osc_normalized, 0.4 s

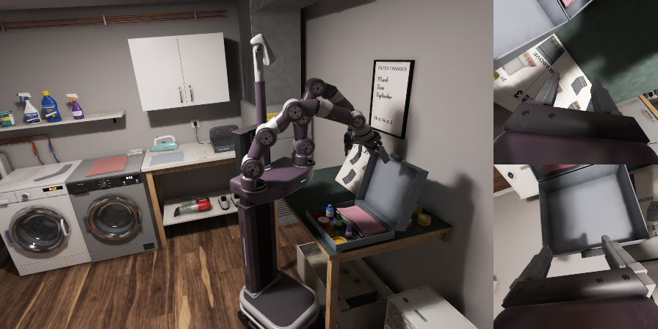R 449 247 1231, 29 47 -83, -85 52 -1, 94. L 223 429 1140, -2 9 -100, -96 -30 0, 61. Base. Camera 993 -1002 1724, -71 60 -37, 66 75 -8

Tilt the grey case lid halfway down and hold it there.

[0.069, 0.470, 0.107, 0.176, -0.078, 0.077, -1.00, 0.000, 0.000, 0.000, 0.000, 0.000, 0.000, -0.29, 0.000, 0.000, 0.000]
